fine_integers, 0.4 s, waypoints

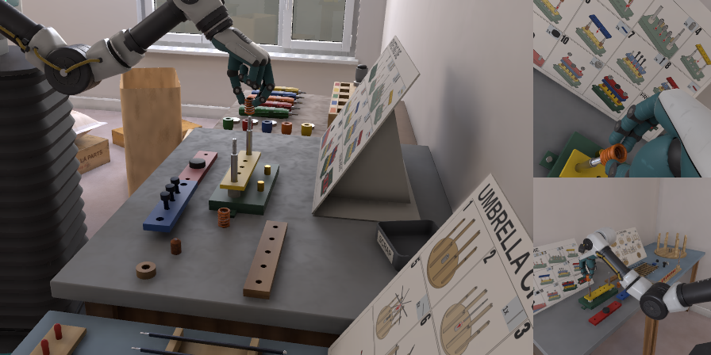R 655 -294 966, 0 0 -100, 99 -17 0, 14, tips 15 33 124, 23 61 125, 6 62 125, -10 42 57, -22 42 52. Base. Camera 675 -1300 1232, 2 92 -40, 100 -1 3
65461,-29412,96595,-23988,-20230,-24,1378,1489,3265,12398,2338,6133,12506,586,6153,12500,-1019,4239,5715,-2157,4160,5189,0,0,0

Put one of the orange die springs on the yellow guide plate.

65445,-29448,93407,-23993,-20229,-17,14,1453,3891,12208,2311,5956,12462,564,5720,12395,-1028,4245,5707,-2158,4165,5151,-4,14,2
